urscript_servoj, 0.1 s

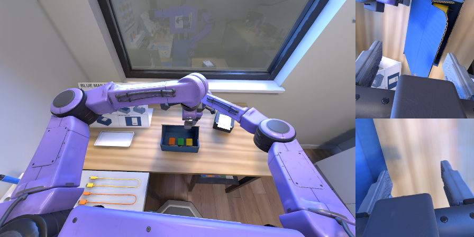R joints 84 13 79 54 -58 -79 -31, 635 -44 79, 6 21 -98, 100 4 7, 75. L joints 100 20 95 104 -60 -116 33, 480 -7 286, 34 1 -94, -94 -3 -34, 94. Torso joints 773. Base. Head 5 50. Camera 127 6 685, 64 6 -77, 9 -100 0
servoj([1.4733, 0.2202, 1.3837, 0.9384, -1.0073, -1.3717, -0.5494]) # right
rq_move(50) # right
servoj([1.7415, 0.3523, 1.6661, 1.8089, -1.0513, -2.0286, 0.5837]) # left
rq_move(1) # left
set_torso([0.773])
set_base([0.000, 0.000, 0.0000])
set_head([0.0877, 0.8712])

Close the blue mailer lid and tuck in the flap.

servoj([1.4763, 0.2520, 1.3923, 1.0061, -1.0310, -1.3710, -0.5092]) # right
servoj([1.7161, 0.3650, 1.6281, 1.8989, -1.2197, -1.9979, 0.6387]) # left
set_torso([0.771])
set_base([0.000, 0.000, -0.0004])
set_head([0.0874, 0.8730])
